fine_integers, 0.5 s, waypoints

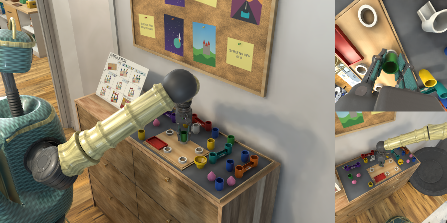R 765 -162 62, 0 0 -100, 71 -71 0, 32. Base. Camera -244 -1204 1026, 57 66 -49, 75 -67 -3
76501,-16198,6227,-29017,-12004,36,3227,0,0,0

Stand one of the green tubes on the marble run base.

76440,-16271,5192,-29032,-11997,46,0,-4,0,3
